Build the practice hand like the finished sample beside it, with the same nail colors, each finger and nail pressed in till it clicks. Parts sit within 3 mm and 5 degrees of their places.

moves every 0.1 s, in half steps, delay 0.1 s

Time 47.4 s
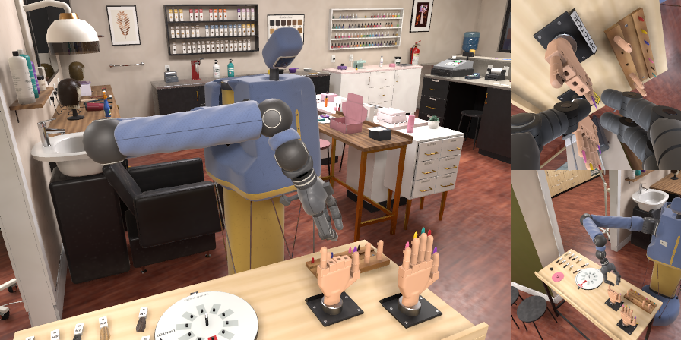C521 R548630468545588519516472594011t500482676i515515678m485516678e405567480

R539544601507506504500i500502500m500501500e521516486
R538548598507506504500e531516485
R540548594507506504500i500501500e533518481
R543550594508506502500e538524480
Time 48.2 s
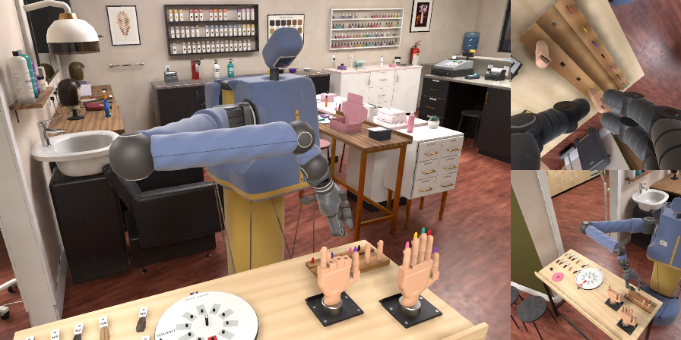C521 R566653510541588523528464589013t500481677i515517678m485517678e423575471

R545564581508506502500
R542568573507506504500
R536576551
R526582528504502502500
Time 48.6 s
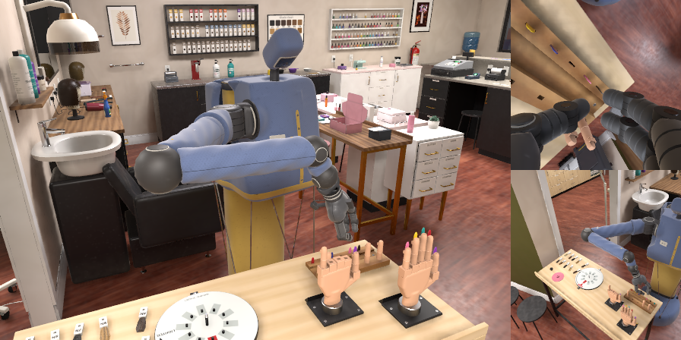C521 R575667526539588526533460586013t500481677i515517678m485517678e439582466

R514572508
R506552497e496532503
R503526495
hold
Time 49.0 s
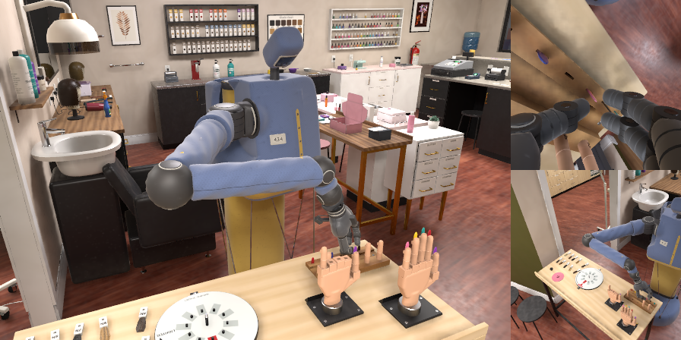C521 R578680526539588527534459585013t500481677i515517678m485517678e445592465

hold
hold
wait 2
R501498503t500505500i500495500m500496500
hold
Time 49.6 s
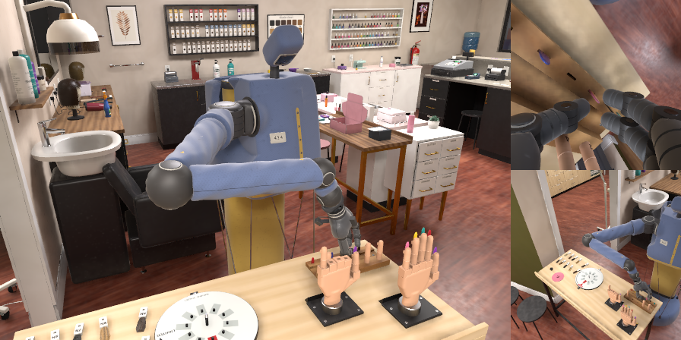C521 R578681526539588527534459585013t500481677i515517678m485517678e445592465

Rt500505500i500495500m500496500
Rt500505500i500495500m500496500
Rt500505500i500495500m500496500
Rt500505500i500495500m500496500
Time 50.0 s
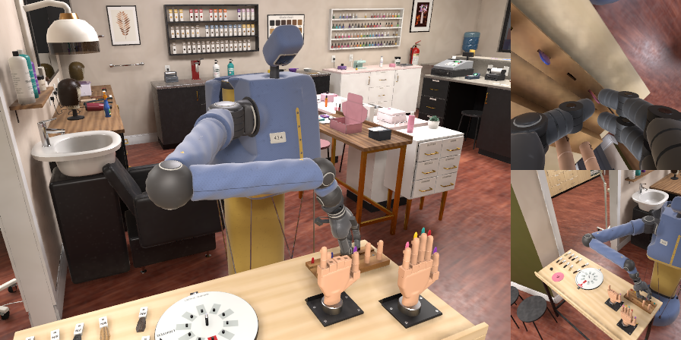C521 R578681526539588527534459585001t500488677i515511678m485513678e445592465

Ri500496500m500495500
Ri500499500m500499500
Rt500505498i500496498m500497499
Rt500508496i500494497m500496498
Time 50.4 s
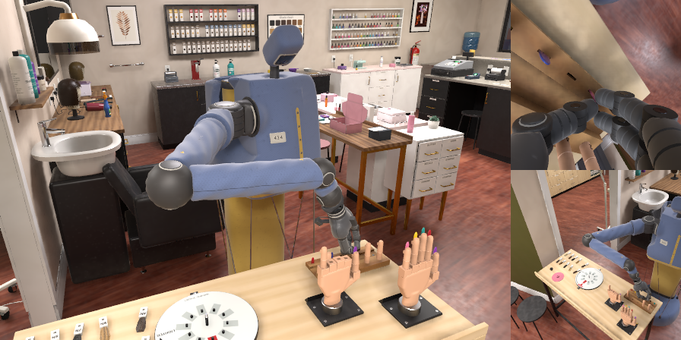C521 R578681526539588527534459585000t500491677i515508678m485509678e445592465

R501490503t500509496i500493497m500495498
R501476503m500495498
R496456495
R484436483501502498500t500506497i500493497
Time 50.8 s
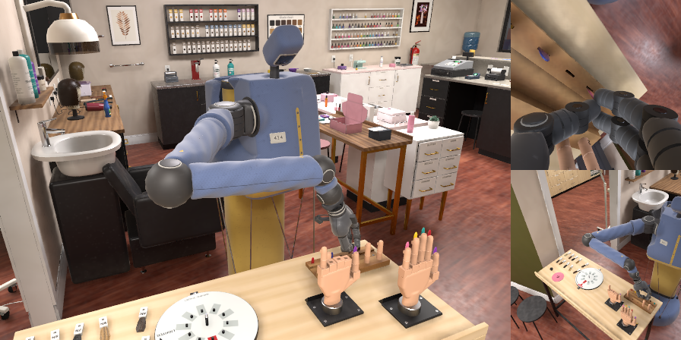C521 R578678526539588527533459585000t500494676i515507678m485507677e445591465

R471426466
R459424450502502496500e416460521
R454428439502502496500
R452430433502502496500
